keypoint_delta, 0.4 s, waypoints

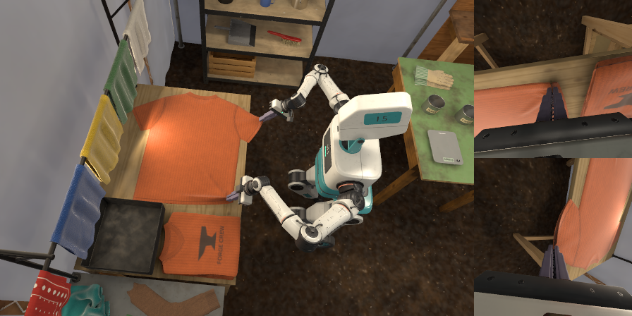R 222 1471 996, -61 79 5, -79 -61 6, 2. L 46 1474 529, -50 87 5, -9 0 -100, 3. Base. Camera 2304, 5 89 45, 100 -6 0

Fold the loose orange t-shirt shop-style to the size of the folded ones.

R520483499535517496538528496 L539497496503501504502501495 B500500500
